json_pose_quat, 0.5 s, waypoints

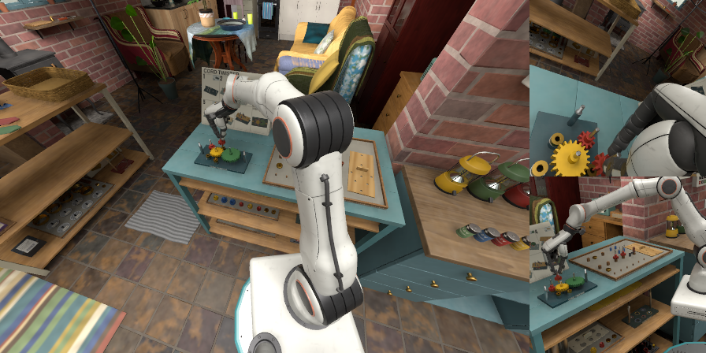R 707 292 114, 3 3 -100, 73 69 5, 0, tips 21 53 177, 23 77 179, 9 64 92, -14 60 82, -31 59 74. Base. Head -6 51. Camera 17 150 645, 62 -6 -78, -10 -100 0
{"arm": {"position": [0.707, 0.292, 0.114], "rotation": [0.008, 0.395, 0.918, 0.022], "gripper": 0.000, "thumb": [0.021, 0.053, 0.177], "index": [0.023, 0.077, 0.179], "middle": [0.009, 0.064, 0.092], "ring": [-0.014, 0.060, 0.082], "little": [-0.031, 0.059, 0.074]}, "base": [0.000, 0.000, 0.000], "head": [-0.100, 0.896]}

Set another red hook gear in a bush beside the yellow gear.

{"arm": {"position": [0.708, 0.291, 0.110], "rotation": [0.009, 0.396, 0.918, 0.025], "thumb": [0.022, 0.060, 0.175], "index": [0.024, 0.070, 0.177], "ring": [-0.015, 0.060, 0.082], "little": [-0.030, 0.058, 0.074]}, "head": [-0.101, 0.895]}
